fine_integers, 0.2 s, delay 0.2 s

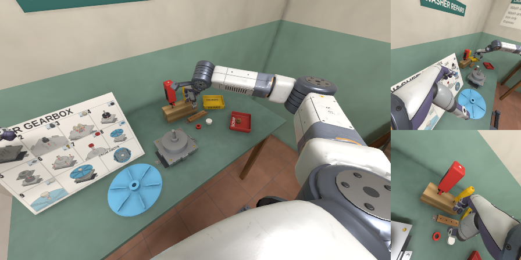R 633 -290 155, 1 -5 -100, 99 -10 1, 45, tips 15 19 124, 23 79 125, 7 79 125, -10 40 65, -21 39 59. L 479 279 328, -32 -66 -68, -87 49 -7, 96, tips 15 12 123, 21 -104 125, 4 -106 125, -13 -107 122, -28 -104 102. Base. Head -28 48. Camera 119 -37 598, 59 -31 -74, -47 -88 0
63319,-28954,15500,23003,20797,-351,4483,1532,1913,12407,2324,7934,12539,660,7858,12460,-1012,4018,6543,-2121,3902,5852,47875,27852,32781,11744,-20853,6024,9600,1512,1224,12297,2093,-10444,12465,400,-10623,12529,-1255,-10689,12155,-2816,-10438,10222,0,0,0,-4893,8397

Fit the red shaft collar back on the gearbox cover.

60661,-30780,7268,23807,20380,-28,3958,1459,1704,12490,2352,7663,12585,608,7666,12556,-986,4017,6622,-2121,3902,5952,47879,27871,32774,11741,-20856,6019,9600,1515,1223,12331,2097,-10577,12415,400,-10620,12530,-1256,-10690,12154,-2816,-10437,10222,1,5,0,-4875,8396
